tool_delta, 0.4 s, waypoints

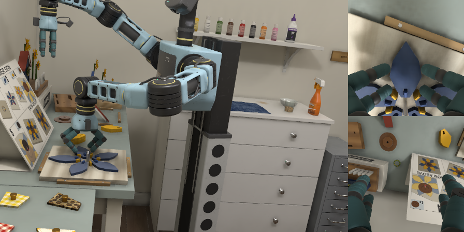R -464 203 1490, 0 100 0, 35 0 -94, 112, tips 19 -66 131, 19 66 131, -19 66 131, -19 -66 131. L -248 482 1208, -1 100 0, 89 1 45, 41, tips 19 28 112, 19 -29 113, -19 -29 113, -19 29 113. Base. Camera 1355, 3 26 97, 99 -12 0

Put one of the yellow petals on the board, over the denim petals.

R500499500 L540501452500500444500t500501500i500500500m500500499r500501500 B500500500
